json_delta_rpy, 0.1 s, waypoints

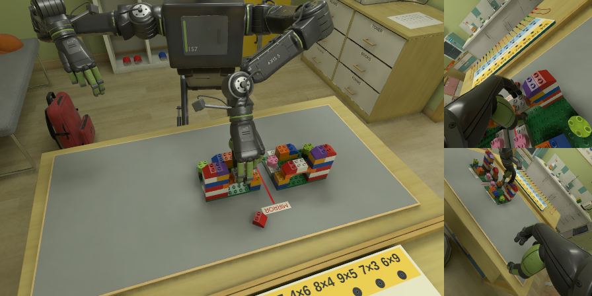R 373 -329 211, -2 0 -100, 82 58 -1, 48, tips 15 15 124, 24 78 126, 6 78 125, -10 40 66, -22 39 59. L 617 76 94, 2 -2 -100, -98 -21 -2, 40, tips 14 -19 124, 23 -74 125, 7 -75 125, -10 -41 60, -22 -40 55. Base. Camera 1094 -3 673, -70 5 -71, 6 100 1

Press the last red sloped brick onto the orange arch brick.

{"right": {"position": {"x": 0.0, "y": -0.8, "z": 0.3}, "thumb": {"thumb_x": 0.1, "thumb_y": -0.1, "thumb_z": 0.0}, "index": {"index_x": 0.9, "index_y": -0.7, "index_z": 0.0}, "middle": {"middle_x": 0.0, "middle_y": -0.5, "middle_z": 0.0}, "ring": {"ring_x": -0.1, "ring_y": -0.4, "ring_z": -0.4}, "little": {"little_x": 0.9, "little_y": -0.2, "little_z": -0.7}}, "left": {"position": {"x": -0.1, "y": 0.0, "z": 12.9}, "rotation": {"roll": 0.0, "pitch": -0.1, "yaw": 0.0}, "grip": 0.50, "thumb": {"thumb_x": 1.0, "thumb_y": 3.4, "thumb_z": 1.0}, "index": {"index_x": 1.0, "index_y": -4.3, "index_z": 0.0}, "middle": {"middle_x": -0.2, "middle_y": -3.5, "middle_z": 0.0}, "ring": {"ring_x": -0.1, "ring_y": 0.8, "ring_z": 4.0}, "little": {"little_x": 0.8, "little_y": -0.5, "little_z": 2.0}}, "base": {"forward": 0.2, "left": -0.6, "turn_left": 0.0}}
